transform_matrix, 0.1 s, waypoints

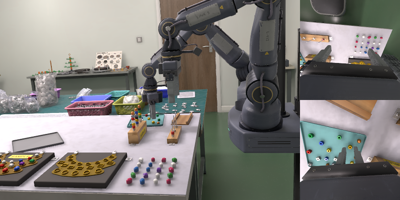R 533 -80 898, 0 0 -100, -40 91 0, 22. L 363 330 1079, 0 0 -100, 0 100 0, 110. Base. Camera 208 1390 1297, 22 -95 -21, -98 -20 -8
right matrix: -0.915 -0.405 -0.004 0.533 -0.405 0.915 -0.001 -0.080 0.004 0.000 -1.000 0.898; gripper: 0.022
left matrix: -1.000 0.000 -0.002 0.363 0.000 1.000 0.000 0.330 0.002 0.000 -1.000 1.079; gripper: 0.110
base: 0.000 0.000 0.000

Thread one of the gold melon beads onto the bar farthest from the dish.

right matrix: -0.913 -0.409 -0.002 0.533 -0.409 0.913 -0.002 -0.080 0.003 -0.001 -1.000 0.889
left matrix: -1.000 0.000 -0.001 0.363 0.000 1.000 0.001 0.330 0.001 0.001 -1.000 1.079
base: 0.000 -0.001 0.000
